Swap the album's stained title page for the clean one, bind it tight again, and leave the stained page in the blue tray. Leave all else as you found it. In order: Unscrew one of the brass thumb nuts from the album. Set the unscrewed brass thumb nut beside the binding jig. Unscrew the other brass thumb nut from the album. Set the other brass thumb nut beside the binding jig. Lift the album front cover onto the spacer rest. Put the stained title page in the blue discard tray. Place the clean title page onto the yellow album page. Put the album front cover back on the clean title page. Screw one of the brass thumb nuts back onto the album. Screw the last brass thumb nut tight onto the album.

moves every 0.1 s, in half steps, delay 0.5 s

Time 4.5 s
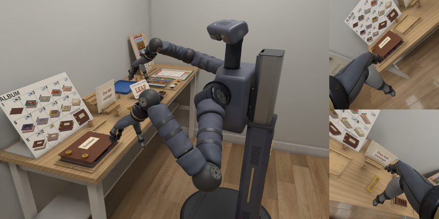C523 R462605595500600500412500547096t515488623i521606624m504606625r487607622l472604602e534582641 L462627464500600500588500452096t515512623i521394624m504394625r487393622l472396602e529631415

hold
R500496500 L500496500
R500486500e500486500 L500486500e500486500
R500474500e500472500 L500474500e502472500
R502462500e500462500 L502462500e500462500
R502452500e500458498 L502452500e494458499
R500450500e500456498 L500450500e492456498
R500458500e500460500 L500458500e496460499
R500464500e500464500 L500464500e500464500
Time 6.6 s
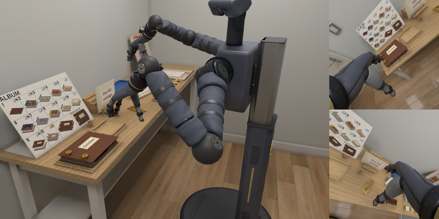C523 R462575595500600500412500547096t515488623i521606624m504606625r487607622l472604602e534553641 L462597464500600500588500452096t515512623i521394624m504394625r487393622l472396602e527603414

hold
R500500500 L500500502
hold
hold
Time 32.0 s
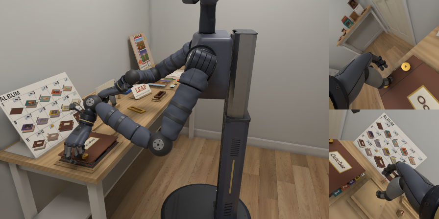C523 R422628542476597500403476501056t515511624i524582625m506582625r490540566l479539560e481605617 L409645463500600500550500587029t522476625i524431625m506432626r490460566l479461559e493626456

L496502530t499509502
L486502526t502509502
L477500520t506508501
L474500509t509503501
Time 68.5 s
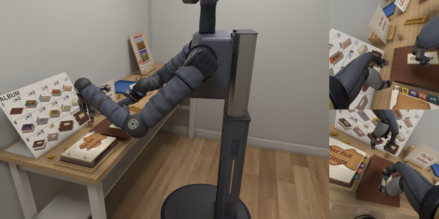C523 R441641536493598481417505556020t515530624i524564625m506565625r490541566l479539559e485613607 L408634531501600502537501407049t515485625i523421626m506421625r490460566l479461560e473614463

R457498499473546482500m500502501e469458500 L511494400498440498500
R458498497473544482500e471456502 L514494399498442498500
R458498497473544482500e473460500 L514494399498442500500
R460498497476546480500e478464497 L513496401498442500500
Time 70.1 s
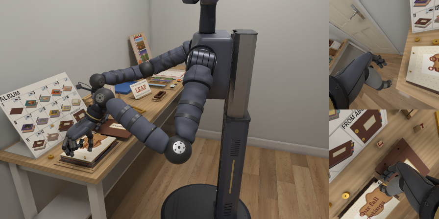C523 R410644530483573434518568571016t515532624i524562625m506563625r490540566l478539560e471592598 L418629452500600501591499541049t515485625i523421626m506421625r490460566l479461560e506616432

hold
hold
R499508496e497494495 L500498500
R498518491e496494489
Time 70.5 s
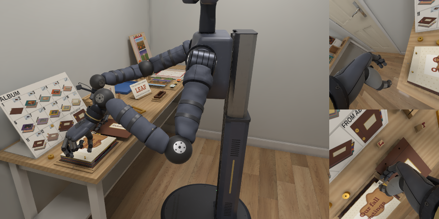C523 R410645529483573434518568571016t515532624i524562625m506563625r490540566l478539560e471591599 L418629451500600501591500542049t515485625i523421626m506421625r490460566l479461560e507616431

R497518493
R499514494
R498510489
R498510483
R496508483m501504502
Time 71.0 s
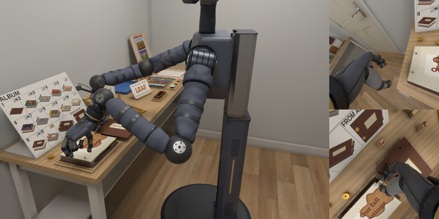C523 R410647528483573434518568571016t515532624i524562625m506563625r490540566l478539560e470590598 L418629451500600500591500542049t515485625i523421626m506421625r490460566l479461560e507616431

R496506483496500499500m501505502
R496496491487502503500m501505502
R500484498474500507500
R502478502465500509500m500504501
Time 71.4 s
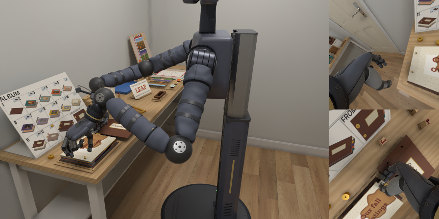C523 R409648527483573434518568571014t515532624i524562625m506559624r490540566l478539560e470590595 L418629452500600500591500541049t515485625i523421626m506421625r490460566l479461560e506616431

R500474500463500508500m499500500
R503478488465500509500m499498499
R509482477467500509500
R525486471472500508500e522530529
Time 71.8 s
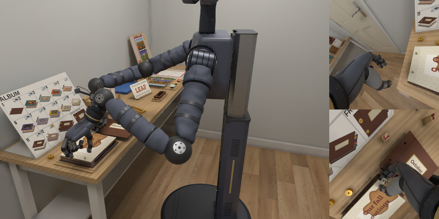C523 R409646524481567428517575564017t515532624i524563625m507564626r490540566l478539560e471592598 L418629451500600501591499542049t515485625i523421626m506421625r490460566l479461560e507616431

R540492468474502509500e525534528
R550498466474512507500
R551502470478520506500
R531498480487514505500
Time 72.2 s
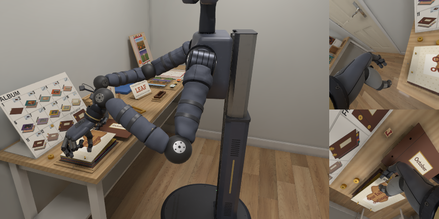C523 R409641521478544413511590543016t515532624i524563625m506563625r490540566l478539560e475599607 L418629451500600501591500542049t515485625i523421626m506421625r490460566l479461560e507616431

hold
R500500500
hold
hold
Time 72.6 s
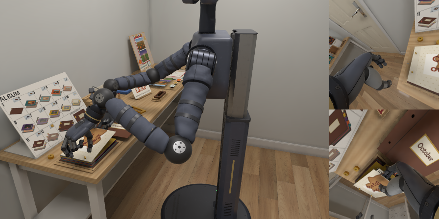C523 R419639514468526409509596525016t515532624i524563625m506563625r490540566l478539560e482608612 L418629451500600500591500541049t515485625i523421626m506421625r490460566l479461560e507616431

Rt500504500i500496500m500496500
Rt500505500i500495500m500495500
Ri500495500m500495500
Rt500504500i500495500m500495500
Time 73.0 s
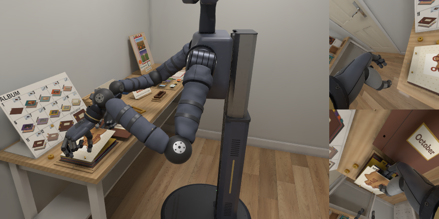C523 R420639513466524409508597523016t515532624i524563625m506563625r490540566l478539560e483609613 L418629451500600500591500541049t515485625i523421626m506421625r490460566l479461560e507616431

Rt500504500i500495500m500495500
Rt500504500i500494500m500495500
Rt500504500i499495500m500495500
Rt500501500i499498500m500499500
Rt502515494i498493497m500493496r500500499l501500498
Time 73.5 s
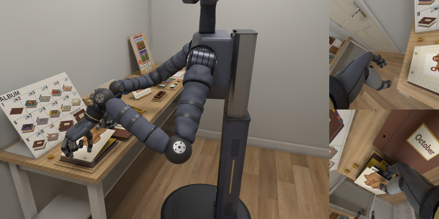C523 R420639513466524409508597523007t515536624i524558625m506558625r490540566l478539560e483609613 L418629451500600500591500542049t515485625i523421626m506421625r490460566l479461560e507616431

Rt504530485i496486493m499487491r500500497l501500497
R500500498498500500500t506538477i495481489m498482488
R500502500489500504500t505536479i496481490r500500497l501500497
R500504500480500508500t505536479i496480490r500500497
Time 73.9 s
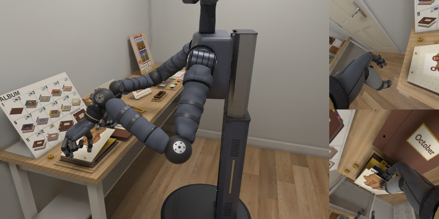C523 R420639513466524409508597523000t515539625i524553626m506553626r490540566l478539560e483609613 L418629451500600500591500541049t515485625i523421626m506421625r490460566l479461560e507616431

R500504498478500507500l500500498
R500502498480500506500r500500497l500500498
R500500498487500505500
R500500500i496481491r500501497l500501498
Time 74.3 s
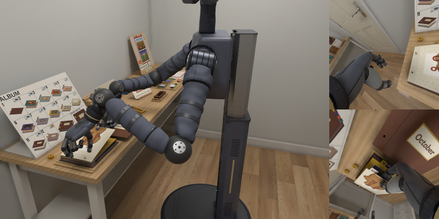C523 R420639513466523409508597521000t515542623i523552625m507552625r490540563l479539557e484610613 L418629451500600500591500542049t515485625i523421626m506421625r490460566l479461560e507616431

R502500500496500501500
hold
R500500500498500502500i496482491r499501498l500501498
R500500502498500502500
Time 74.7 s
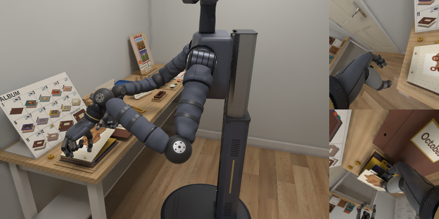C523 R420639513465507407503600507000t515541624i523552625m507552625r491540560l479539554e489615615 L418629451500600500591500541049t515485625i523421626m506421625r490460566l479461560e506616431

R502500502498500502500
R502500500498500502500r500502499l500501499
R500500500498500502500
R500498502
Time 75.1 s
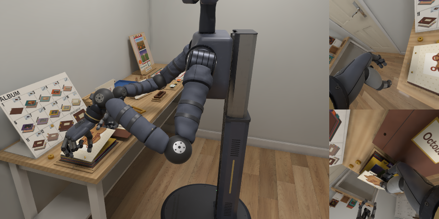C523 R420639513465505406502600504000t515541624i523551625m507552625r491541558l479540553e490615616 L418629451500600500591500542049t515485625i523421626m506421625r490460566l479461560e507616431

R502498502498500500500
R502498502
hold
R500496502
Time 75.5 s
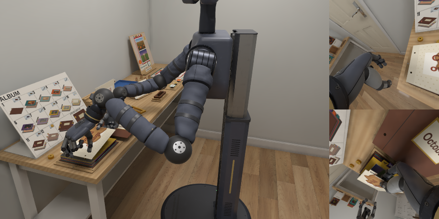C523 R420639513465503406501600503000t515541624i522552625m507552624r490542556l478542551e490616616 L418629451500600500591500542049t515485625i523421626m506421625r490460566l479461560e507616431

hold
hold
R502498500
hold
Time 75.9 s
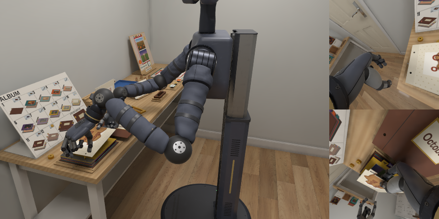C523 R420639514465502406501600502000t515541624i522552625m507552624r490543556l478542551e491616617 L418629451500600500591500542049t515485625i523421626m506421625r490460566l479461560e507616431

hold
hold
R500478500e492490507
R500456500e486484509
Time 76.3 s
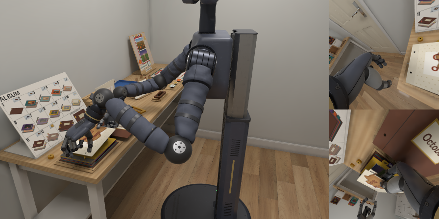C523 R420639514465502406501600502000t515541624i522552625m507552624r490543556l478542551e491616617 L418629451500600500591500542049t515485625i523421626m506421625r490460566l479461560e507616431

R500446500e486482509
R502452500e489484506
R500466502e491488504
R500484502
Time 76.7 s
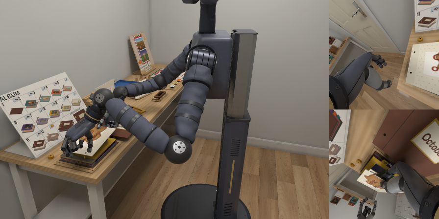C523 R420637514465502406501600502000t515541624i522552625m507552624r490543556l478542551e490615617 L418629451500600500591500542049t515485625i523421626m506421625r490460566l479461560e507616431

R500492500
hold
hold
hold
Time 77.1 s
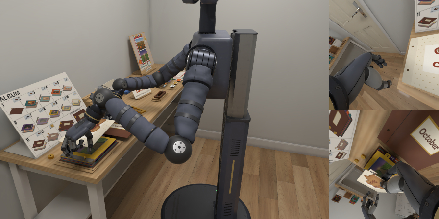C523 R420627514465502406501600502000t515541624i522552625m507552624r490543556l478542551e487612619 L418629451500600500591500541049t515485625i523421626m506421625r490460566l479461560e506616431

R500500500
hold
hold
B500500501
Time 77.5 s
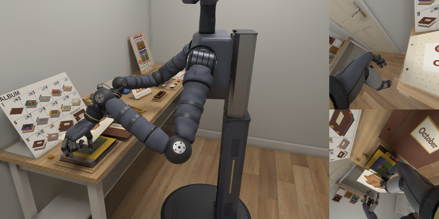C523 R420626514465502406501600502000t515541624i522552625m507552624r490543556l478542551e487612619 L418629451500600500591500542049t515485625i523421626m506421625r490460566l479461560e506616431

B500500506
B501500513
B501500521
R500500498 L500500498 B501500528
B501500534
L502500498500498500500 B502500539
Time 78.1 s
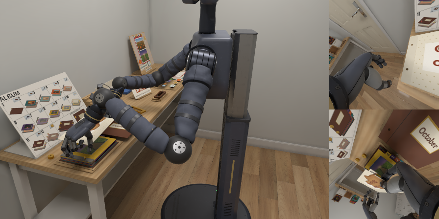C523 R420626514465502406501600502000t515541624i522552625m507552624r490543556l478542551e487612618 L418629451500600500591500542049t515485625i523421626m506421625r490460566l479461560e507616431

B502500545
B503500552
R500500498 L502500498 B503500557
B503500561
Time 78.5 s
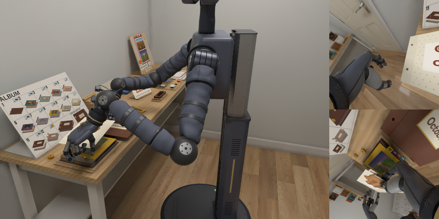C523 R422626504472502404501600502000t515541624i522552625m507552624r490543556l478542551e480612613 L424629442500600500588500548049t515485625i523421626m506421625r490460566l479461560e515616428

B503500566
R502498500 B503500570
B503500574
B504500577
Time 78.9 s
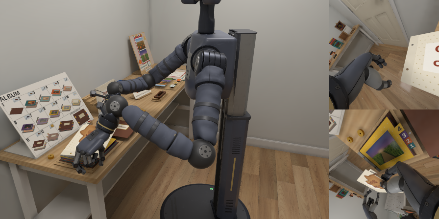C523 R427626486486502401500600502000t515541624i522552625m507552624r490543556l478542551e469612600 L439629424500600500579500561049t515485625i523421626m506421625r490460566l479461560e532616423

B504500579
B504500582
B504500583
L502498500 B504500584
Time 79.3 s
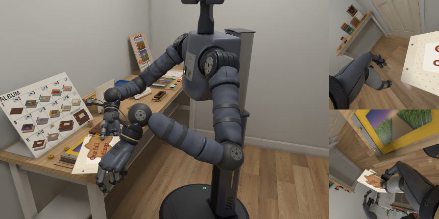C523 R440626460506502400500600502000t515541624i522552625m507552624r490543556l478542551e457612580 L464629402500600501565499576049t515485625i523421626m506421625r490460566l479461560e556616420

B504500585
B504500585
B504500584
B504500582
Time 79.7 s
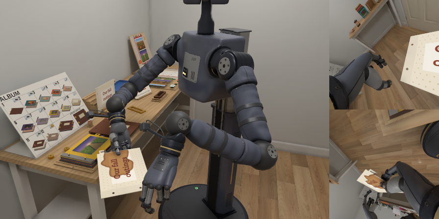C523 R461626434530502405499600502000t515541624i522552625m507552624r490543556l478542551e448612555 L498629384500600501545499589049t515485625i523421626m506421625r490460566l479461560e583616424

B504500580
B504500578
B504500575
Rt504537478i497483491m498483490 B504500571
